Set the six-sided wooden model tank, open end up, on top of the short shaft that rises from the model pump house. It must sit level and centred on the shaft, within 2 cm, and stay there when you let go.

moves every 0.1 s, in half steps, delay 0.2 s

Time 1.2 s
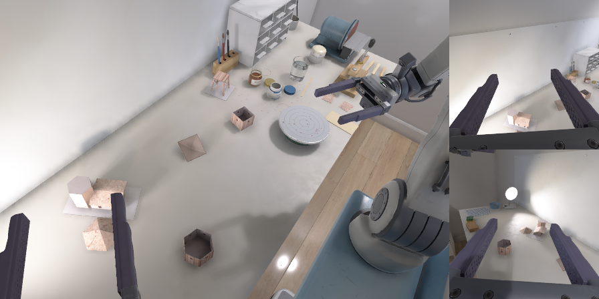C551 R565611373407507463464505593080e609547356 L468576290471507595596496529080e548532240

hold
R492508494501498498500
R480520486503498495500
R458542469505494489500
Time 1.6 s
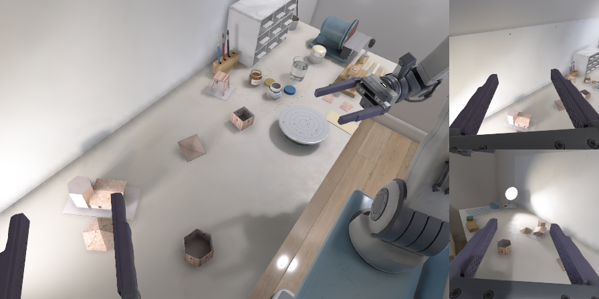C551 R565611373407507463464505593080e608547356 L468576290471507595596496529080e548532240

R435566453510492482500
R420582440511488476500
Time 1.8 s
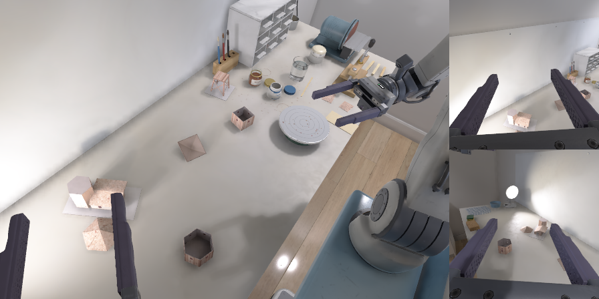C551 R562613371408510462463504593080e607546357 L468576290471507595596496529080e548532240

R411590431513486475500
R410594430514484473500
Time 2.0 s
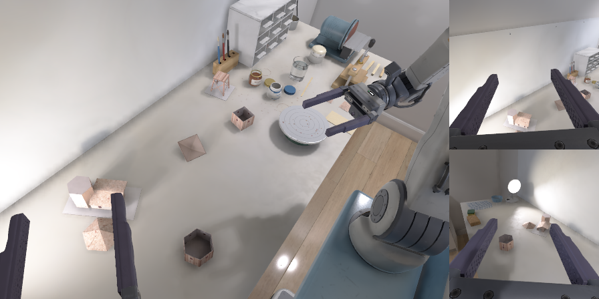C551 R556620367410516460460504592080e604546357 L468576290471507595596496529080e548532240

R410594430515484471500
R410596430516484470500
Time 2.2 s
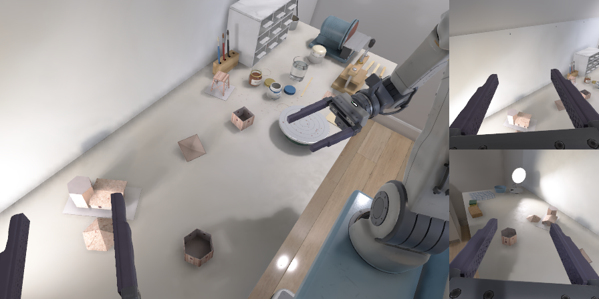C551 R548628361413524457456504590080e599546358 L468576290471507595596496529080e548532240

R410594430517484468500
R411596431517482468500
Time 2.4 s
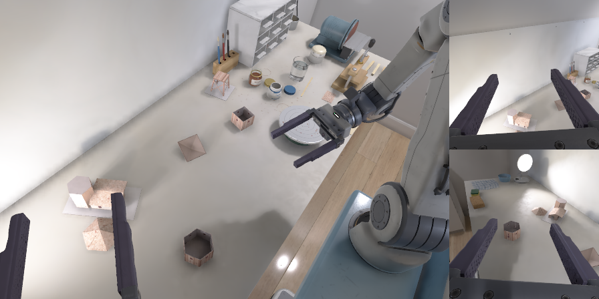C551 R541635355418533454452503588080e592546358 L468576290471507595596496529080e548532240

R410596433520482468500
R411596431522484469500
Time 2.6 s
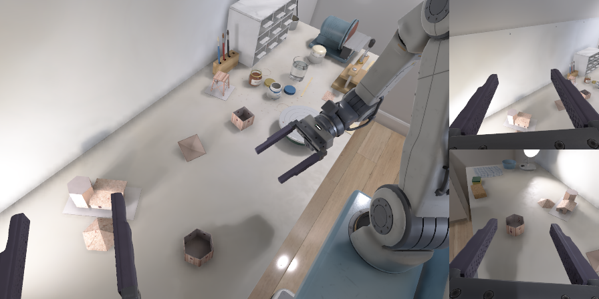C551 R533643350423542452448504586080e585546359 L468576290471507595596496529080e548532240

R411594431524486468500
R414592431526486469500
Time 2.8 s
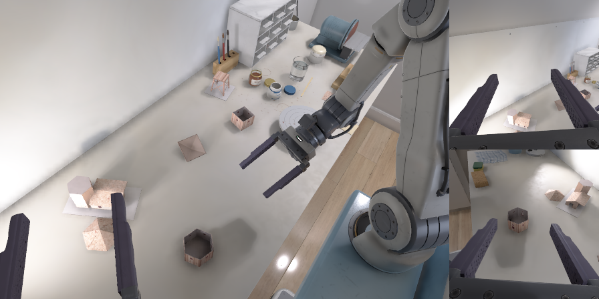C551 R526651344430552451444504583080e576547358 L468576290471507595596496529080e548532240

R414592431526488469500
R420588433528488471500
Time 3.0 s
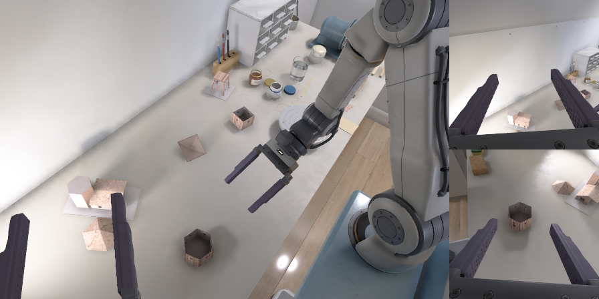C551 R519659338437561452441503581080e566548356 L468576290471507595595496529080e548532240

R429582437528492473500
R446566448524494480500
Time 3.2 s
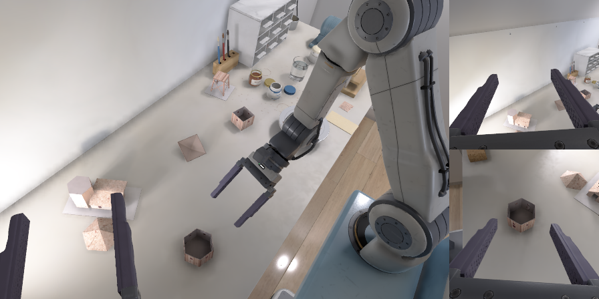C551 R512667332445570455438503579080e556550351 L468576290471507595595496529080e548532240

R464548461517496485500
R479530478511498491500
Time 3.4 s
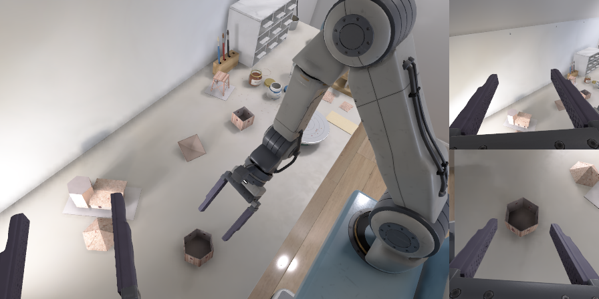C551 R507673328451577459437501577080e548552346 L468576290471507595596496529080e548532240

R488514489
hold
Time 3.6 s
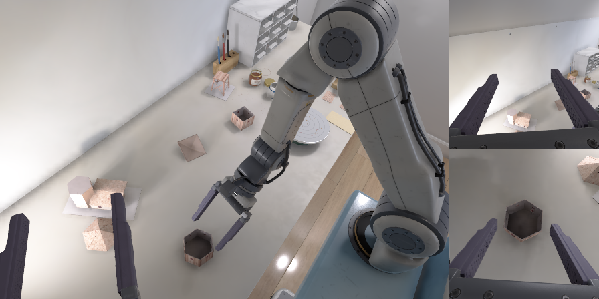C551 R505676325454580461436500577080e545553343 L468576290471507595596496529080e548532240

hold
hold
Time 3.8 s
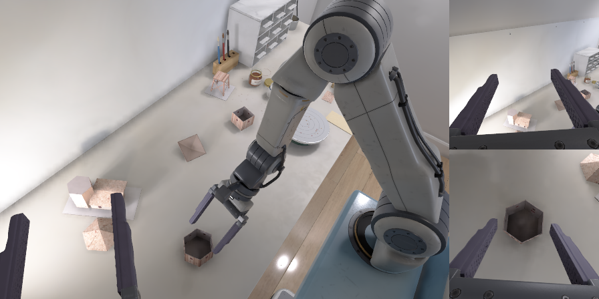C551 R504677325455581462436500577080e544553342 L468576290471507595596496529080e548532240

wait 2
R497512498
R493524493498502499500
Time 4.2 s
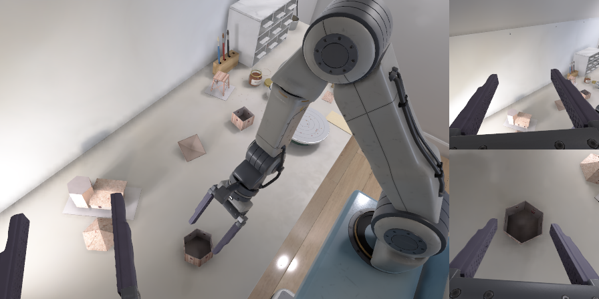C551 R504677325454581462436500577080e544553342 L468576290471507595596496529080e548532240

R486544488
R483556483
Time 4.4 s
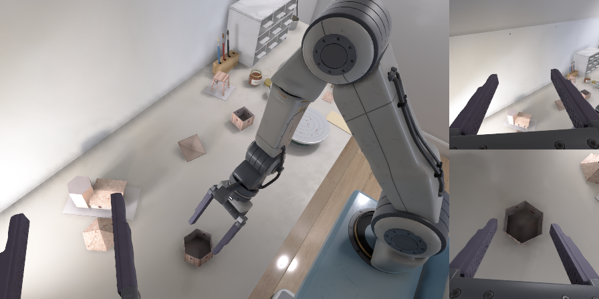C551 R503678324454581462436500577080e542554342 L468576290471507595596496529080e548532240

R480560484
R480558484
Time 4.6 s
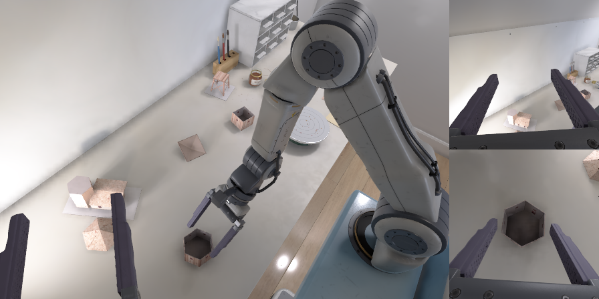C551 R502682323455581462437501577080e538558343 L468576290471507595596496529080e548532240

R485544487
R490530490
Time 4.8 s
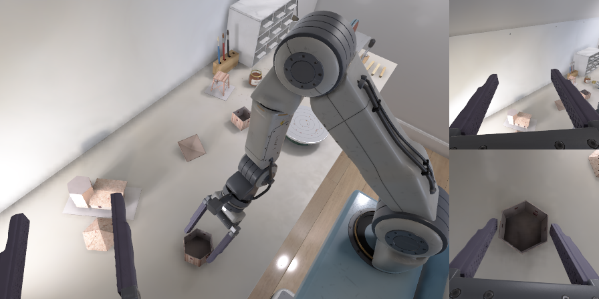C551 R500687322455581462437501577080e534563343 L468576290471507595596496529080e548532240

R495516497
hold
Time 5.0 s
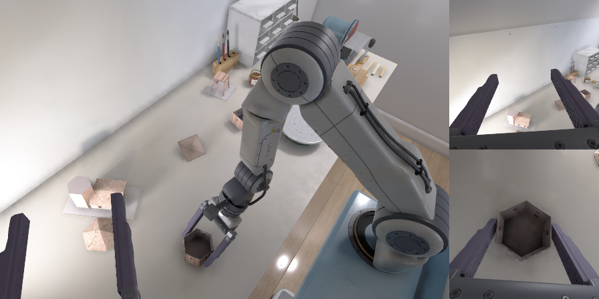C551 R499690321455581462437501577080e531566343 L468576290471507595596496529080e548532240

hold
hold
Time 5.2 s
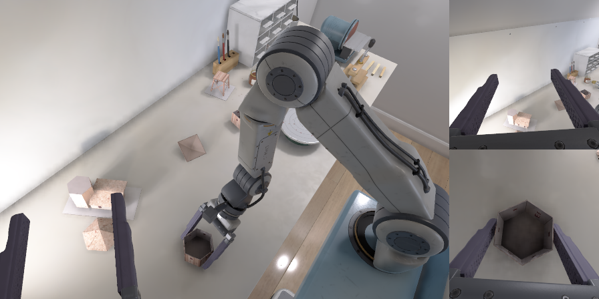C551 R499691321455581462437501577080e531567343 L468576290471507595596496529080e548532240

R500500500500500500486
hold
hold
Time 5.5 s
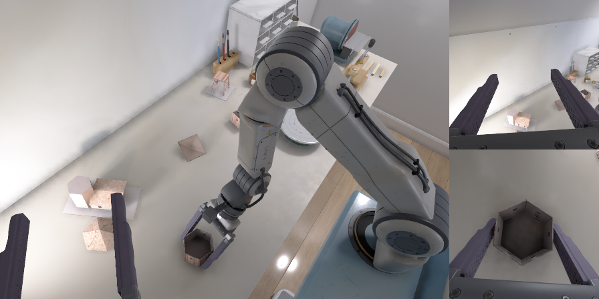C551 R499691321454581462437500577080e531567343 L468576290471507595596496529080e548532240

hold
R500496500
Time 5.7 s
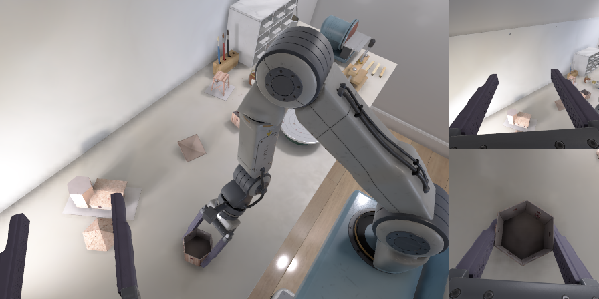C551 R499691321454581462437500577069e531567343 L468576290471507595596496529080e548532240

R500484500500500500496
R497464501
R487432505500502500500
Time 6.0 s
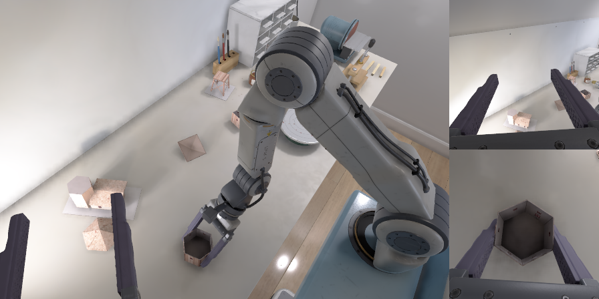C551 R499691321454581462437500577069e531566343 L468576290471507595596496529080e548532240

R469404513500506500500
R441394525500512500500
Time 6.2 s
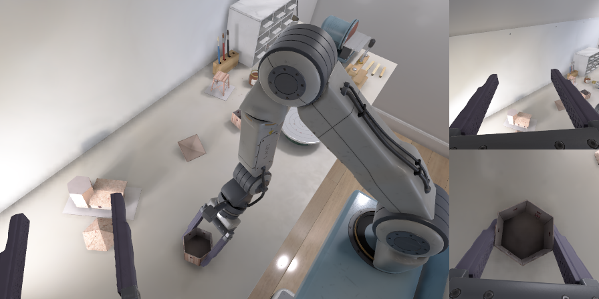C551 R499688321454581462437500577069e534562342 L468576290471507595596496529080e548532240

R415400536500520500500
R391418549500530500500
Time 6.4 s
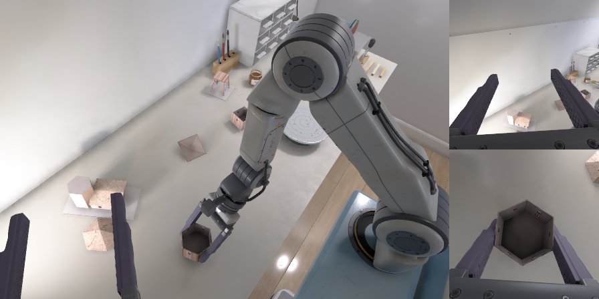C551 R496680322454581463438500579069e539555338 L468576290471507595596496529080e548532240

R376436556500538500500
R367452559500544500500
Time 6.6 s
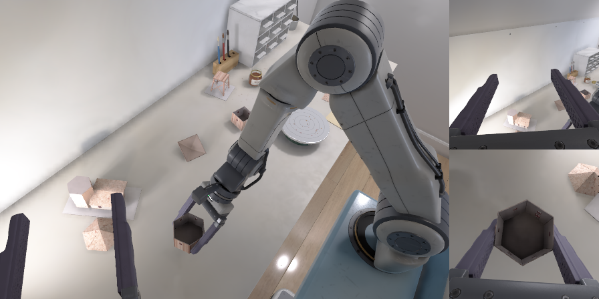C551 R489672325452581466442500582069e543551335 L468576290471507595596496529080e548532240

R363464561500548500500
R362476563499550502500
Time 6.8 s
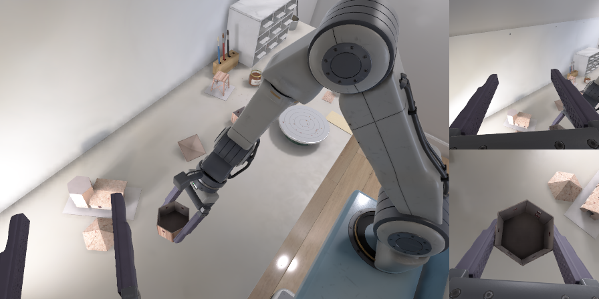C551 R479667329449581471452500587069e542551334 L468576290471507595596496529080e548532240

R362482563501550503500
R369490560499546502500
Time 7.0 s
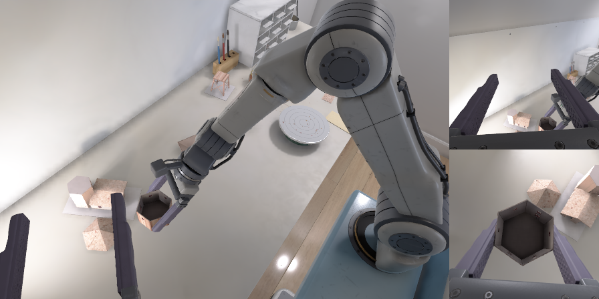C551 R467664334446581478464501593069e540553333 L468576290471507595596496529080e548532240

R378496557500542500500
R389500552500536500500
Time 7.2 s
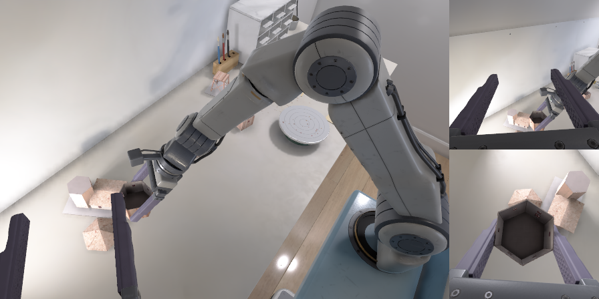C551 R456663340443581486477501597069e536556332 L468576290471507595596496529080e548532240

R397504548502530501500
R398510546501524503500
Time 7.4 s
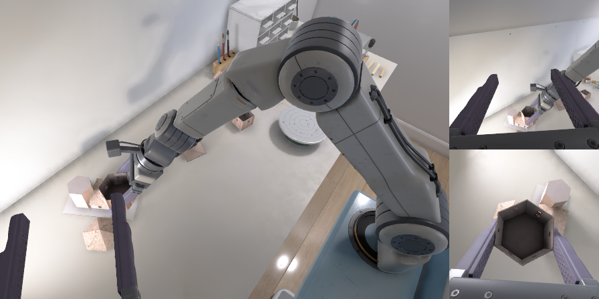C551 R446663344442581492488501599069e531560332 L468576290471507595596496529080e548532240

R399518544501518503500
R407530540500514500500
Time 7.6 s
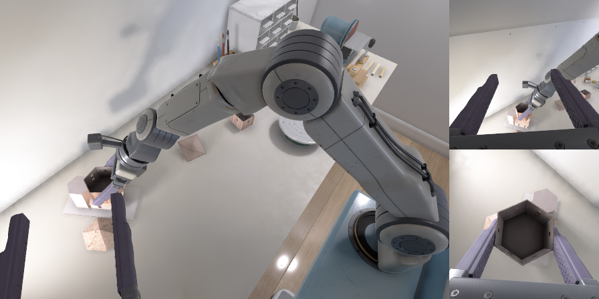C551 R438663348441581497496500600069e527565333 L468576290471507595596496529080e548532240

R423538534
R448540522
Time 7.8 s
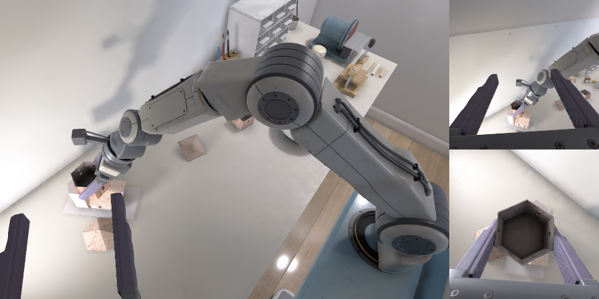C551 R429665352441580500501500600069e523573334 L468576290471507595596496529080e548532240

R471534514
R488522506
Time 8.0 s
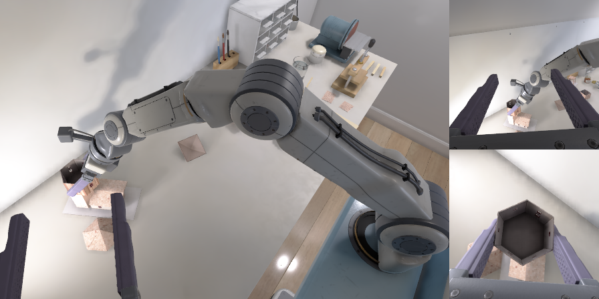C551 R423668354441581501503500600069e519579335 L468576290471507595596496529080e548532240

hold
hold
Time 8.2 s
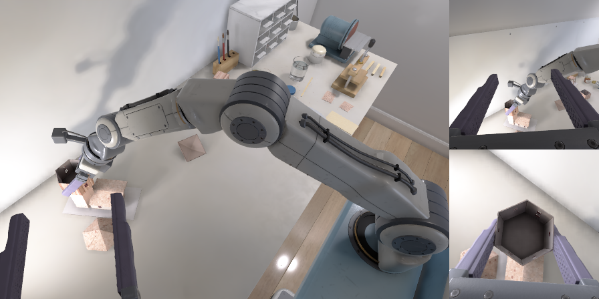C551 R421671355441581502503500600069e518582335 L468576290471507595596496529080e548532240

hold
hold
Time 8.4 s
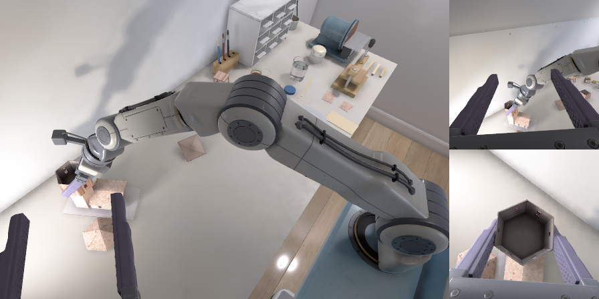C551 R420671355441581502503500600069e518583335 L468576290471507595596496529080e548532240

R503504499
R503508499
R503510499
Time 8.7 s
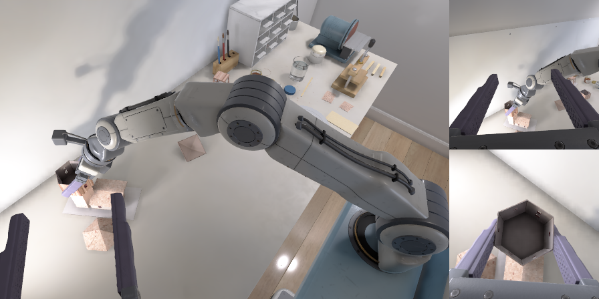C551 R420672355441581502503500600069e518583335 L468576290471507595596496529080e548532240

R500510500
R500508500
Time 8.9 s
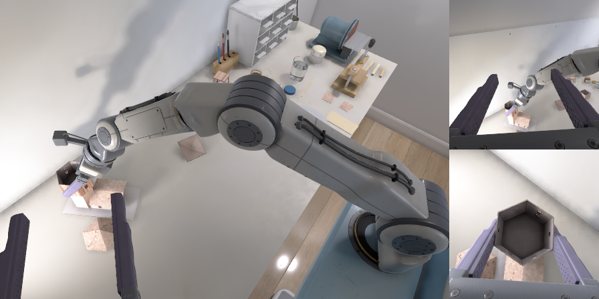C551 R421672355441581502503500600069e518583335 L468576290471507595596496529080e548532240

R500508500
R500508500
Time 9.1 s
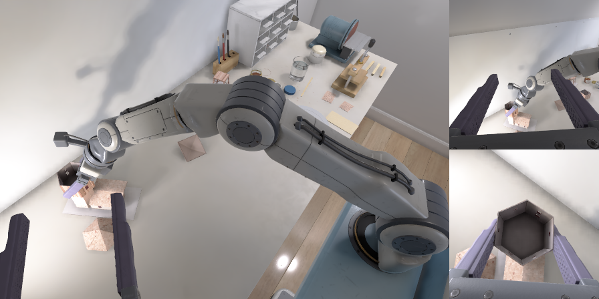C551 R421673355441581502503500600069e518583335 L468576290471507595596496529080e548532240

R500510500
R500510500
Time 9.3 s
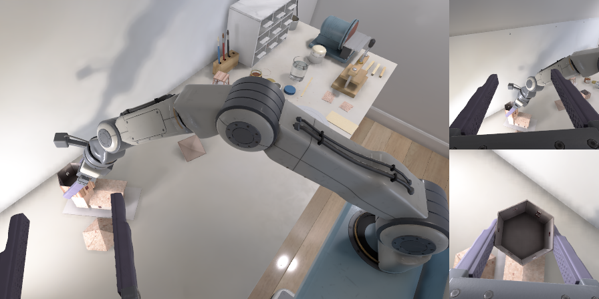C551 R421674355441581502503500600069e518584335 L468576290471507595596496529080e548532240

R500500500
hold
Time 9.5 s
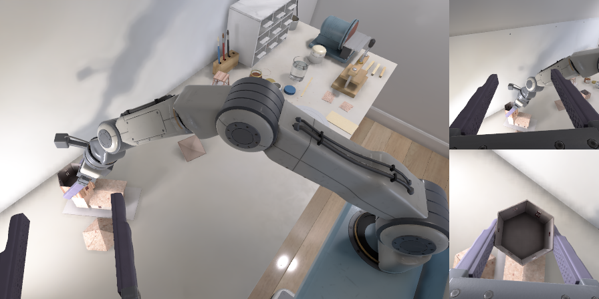C551 R421674355441581502503500600069e518584335 L468576290471507595596496529080e548532240

hold
hold
hold
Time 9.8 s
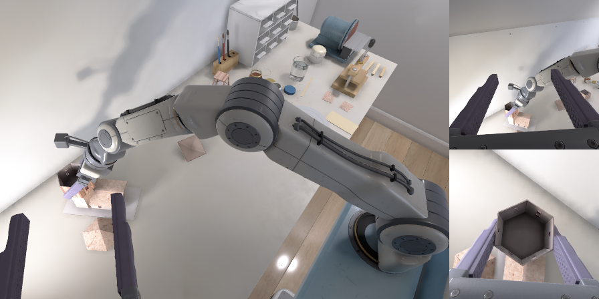C551 R421674355441581502503500600069e518584335 L468576290471507595596496529080e548532240

hold
R500500500500500500511
hold
